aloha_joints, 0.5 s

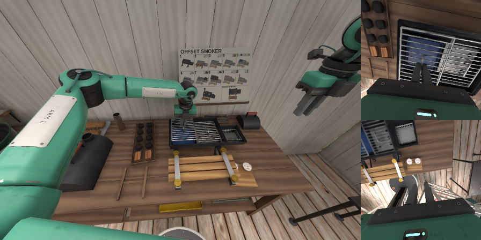R joints 115 64 -86 111 -70 110 -139, 482 -347 443, 0 -1 -100, 17 -98 1, 18. L joints 101 17 -108 84 -79 81 -105, 628 43 211, -2 8 -100, 17 -98 -8, 5. Torso joints 635. Base. Head 6 41. Camera 140 7 674, 75 8 -66, 10 -99 0
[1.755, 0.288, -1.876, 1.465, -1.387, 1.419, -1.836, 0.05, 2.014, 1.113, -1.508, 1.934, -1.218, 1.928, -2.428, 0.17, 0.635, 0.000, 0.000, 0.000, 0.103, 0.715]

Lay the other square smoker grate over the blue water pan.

[1.700, 0.280, -1.900, 1.456, -1.433, 1.371, -1.829, 0.00, 2.014, 1.114, -1.507, 1.935, -1.218, 1.928, -2.427, 0.17, 0.635, 0.000, 0.000, 0.000, 0.102, 0.716]
